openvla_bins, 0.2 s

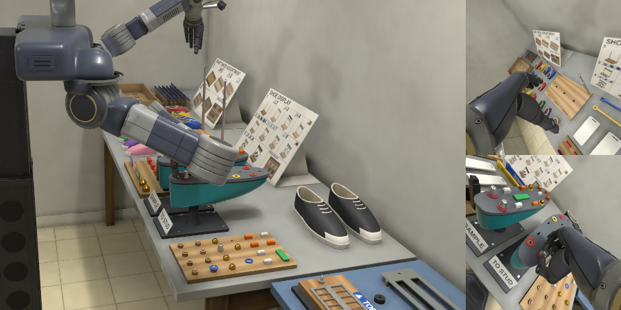R -132 66 1582, -2 93 37, 74 -23 63, 5, tips 18 32 107, 19 60 108, 7 45 63, -10 43 56, -22 42 51. L -133 -399 2075, -6 94 33, -1 33 -94, 96, tips 15 12 123, 21 -106 124, 4 -106 125, -13 -107 122, -28 -104 102. Base. Camera 753, 6 -94 -33

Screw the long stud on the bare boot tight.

128 128 128 128 98 117 18 128 123 130 128 134 130 128 128 128 128 128 128 128 128 128 128 128 128 128 128 128 255 128 128 128 128 128 128 128 128 128 128 128 128 128 128 128 128 128 128
